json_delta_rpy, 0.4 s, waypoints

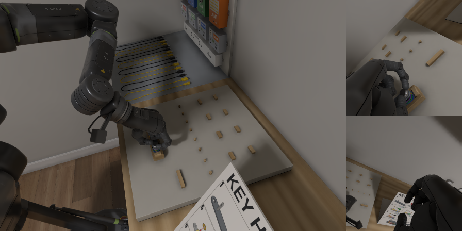R 298 46 563, 0 0 -100, 100 0 0, 11, tips 18 29 106, 17 65 108, 6 44 74, -10 40 66, -21 39 60. L 369 150 68, 0 1 -100, -100 -9 0, 0, tips 10 -37 106, 26 -57 108, 7 -45 70, -9 -41 63, -22 -40 57. Base. Camera 472 -204 533, -8 71 -70, 99 -1 -12

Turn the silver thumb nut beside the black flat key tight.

{"right": {"position": {"x": 0.3, "y": 0.5, "z": 0.0}, "rotation": {"roll": 0.2, "pitch": -0.1, "yaw": 0.0}, "grip": 0.12, "thumb": {"thumb_x": 0.2, "thumb_y": -0.7, "thumb_z": 0.1}, "index": {"index_x": -0.2, "index_y": 0.1, "index_z": 0.0}, "middle": {"middle_x": -0.1, "middle_y": 0.1, "middle_z": 0.7}, "ring": {"ring_x": -0.1, "ring_y": 0.8, "ring_z": -0.4}, "little": {"little_x": 0.5, "little_y": -0.3, "little_z": -0.2}}, "left": {"position": {"x": 1.0, "y": 0.8, "z": -0.8}, "rotation": {"roll": -0.1, "pitch": -0.1, "yaw": -0.7}, "grip": 0.07, "thumb": {"thumb_x": 4.3, "thumb_y": 4.6, "thumb_z": -0.9}, "index": {"index_x": -3.2, "index_y": -6.8, "index_z": -1.0}, "middle": {"middle_x": 0.0, "middle_y": 0.0, "middle_z": -0.7}, "ring": {"ring_x": 0.0, "ring_y": 0.0, "ring_z": -0.4}, "little": {"little_x": 0.4, "little_y": 0.0, "little_z": -0.9}}, "base": {"forward": 0.1, "left": 0.3, "turn_left": 0.0}}
